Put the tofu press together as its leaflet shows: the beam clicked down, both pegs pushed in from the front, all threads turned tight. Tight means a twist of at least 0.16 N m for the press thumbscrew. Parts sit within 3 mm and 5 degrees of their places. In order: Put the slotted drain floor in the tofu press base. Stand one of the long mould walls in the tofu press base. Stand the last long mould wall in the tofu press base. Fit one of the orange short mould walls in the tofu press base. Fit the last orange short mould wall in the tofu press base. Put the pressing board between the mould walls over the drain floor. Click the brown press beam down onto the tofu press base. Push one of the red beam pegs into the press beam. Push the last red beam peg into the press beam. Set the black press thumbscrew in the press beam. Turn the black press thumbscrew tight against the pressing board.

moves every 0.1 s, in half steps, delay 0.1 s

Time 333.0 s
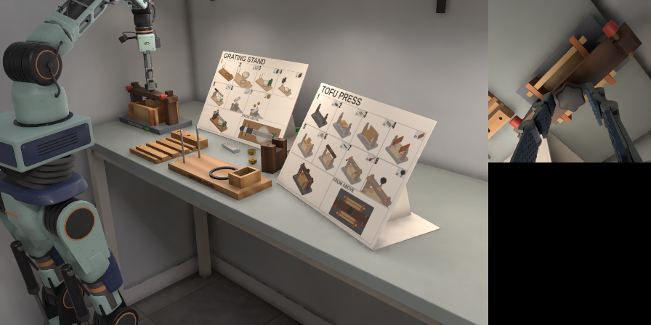C522 R409610743501600500475501597052e401518658

hold
hold
R501500497500500500500
hold
hold
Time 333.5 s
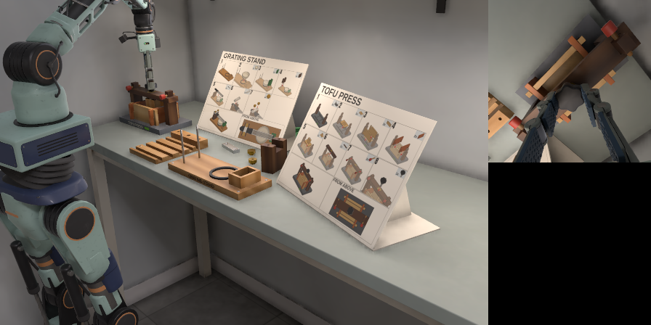C522 R409610743501600500476500597039e401518658

hold
R499500498500542500500
R499500498500584500500
R499500498500600500500
R500500500500604500500
R500500500500602500500
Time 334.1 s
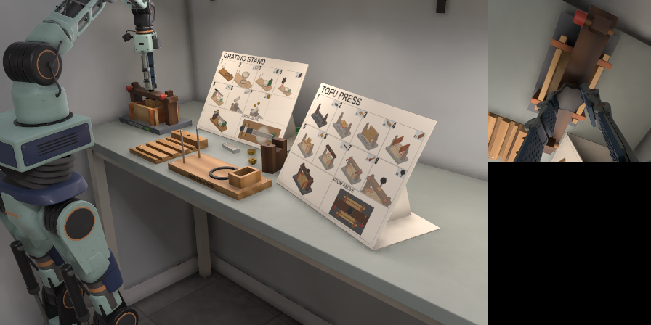C522 R409610743501600500524500597039e399517659

R500500500500602500500
R500500500500600500500
R500500500500602500500
R500500500500600500500
R500500500500602500500
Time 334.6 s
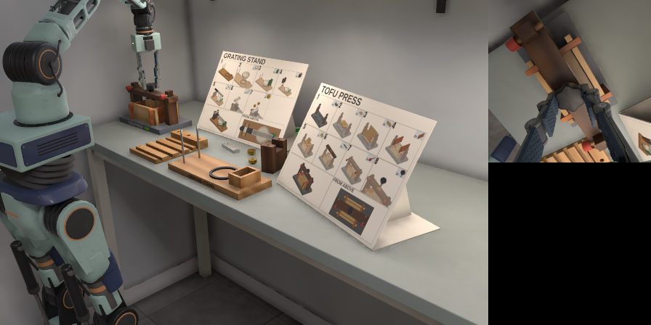C522 R409610743501600500593499537039e394516660

R501500502500602500500
R501502502500600500500
R501502502500600500500
R503502501500602500500
R503502501500600500500
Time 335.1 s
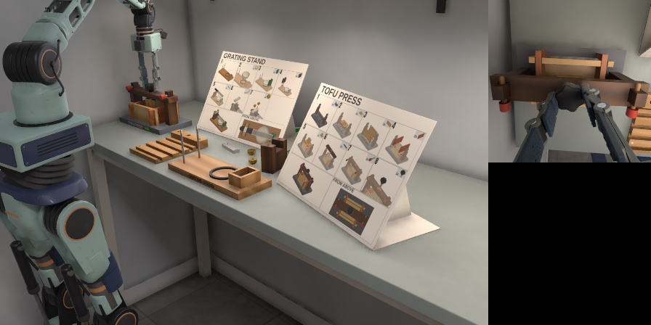C522 R409610743501600500584499445039e388516662

R503502501500602500500
R502502499500602500500
R502502499500598500500
R502502499500580500500
R503502501500564500500
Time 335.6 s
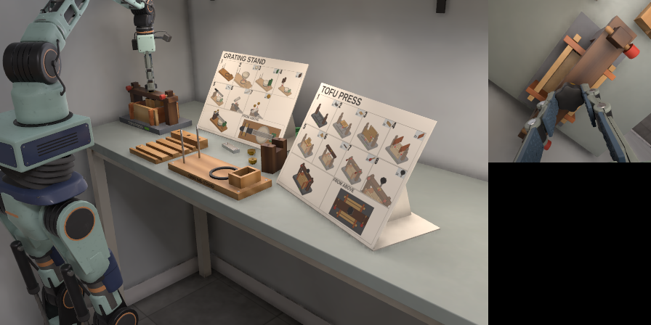C522 R409610743501600500505500400039e383516663

R503502501500556500500
R502502499500552500500
R502502499500552500500
R502502499500554500500
R502502499500554500500
